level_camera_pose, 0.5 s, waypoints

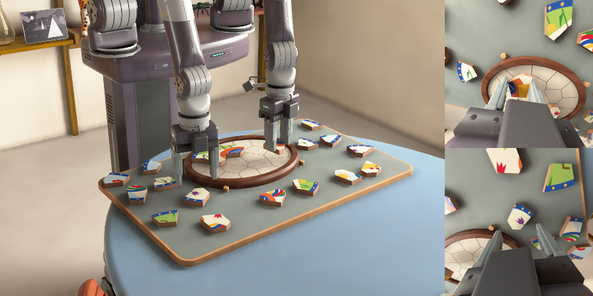R -61 620 1167, 1 100 1, -94 1 -34, 72. L 137 609 1323, 1 100 0, -72 1 -69, 45. Base. Camera 688, 0 43 90, 100 0 0
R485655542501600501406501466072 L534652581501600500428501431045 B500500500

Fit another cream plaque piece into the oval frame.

R484658536500600500418500443072 L510654579500600500484500401035
